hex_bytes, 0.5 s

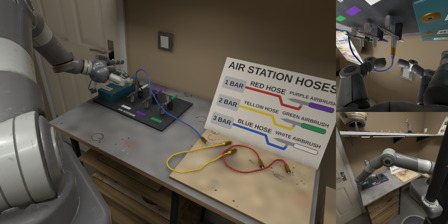R -156 464 978, 85 39 37, -41 3 91, 28, tips 0 -27 158, 30 124 157, 0 24 160, -30 124 157. Camera 1498, 2 55 84, 100 -3 0

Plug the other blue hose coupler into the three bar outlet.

7944C76DA887ABA51FD22800800800800800800800800800800800800
